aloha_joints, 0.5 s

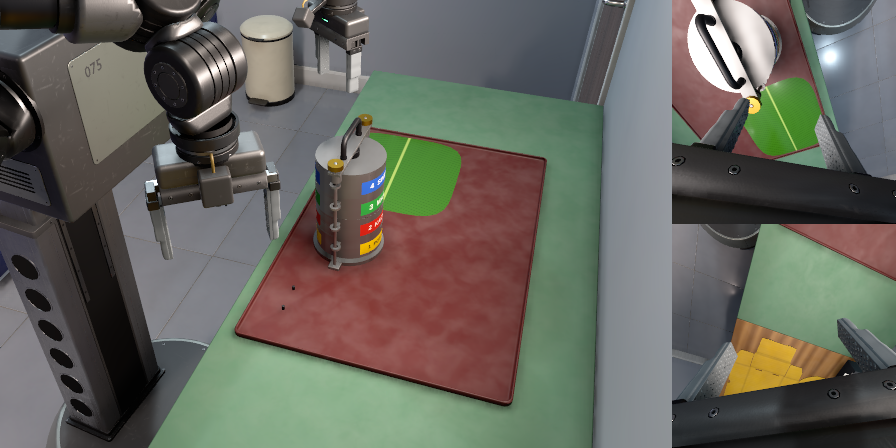R joints 147 30 -125 117 -66 41 -139, 439 -240 362, 0 0 -100, 76 65 0, 110. L joints 145 38 -120 136 -65 33 -115, 371 255 314, 1 0 -100, -87 49 0, 73. Torso joints 740. Base. Camera 789 -718 867, -30 70 -64, 92 40 1
[2.527, 0.665, -2.090, 2.380, -1.127, 0.581, -2.008, 0.66, 2.559, 0.526, -2.180, 2.049, -1.154, 0.710, -2.434, 1.00, 0.740, 0.000, 0.000, 0.000]

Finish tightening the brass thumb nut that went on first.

[2.526, 0.667, -2.091, 2.387, -1.123, 0.576, -1.971, 0.73, 2.558, 0.526, -2.180, 2.047, -1.154, 0.710, -2.435, 1.00, 0.740, 0.000, 0.000, 0.000]
